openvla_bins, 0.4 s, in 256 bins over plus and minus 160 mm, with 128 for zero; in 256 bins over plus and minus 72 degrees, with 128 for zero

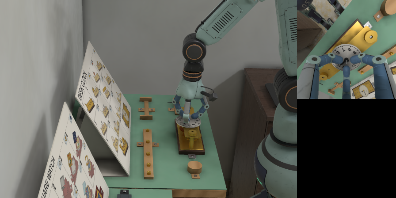R 131 66 1630, -4 89 46, -96 10 -26, 21, tips 0 -18 132, 16 9 133, -16 9 133. Base. Camera 1687, 4 -89 -46

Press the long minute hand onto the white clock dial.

129 106 128 128 126 127 38 128 128 128 128 128 128 128 128 128 128 128 128
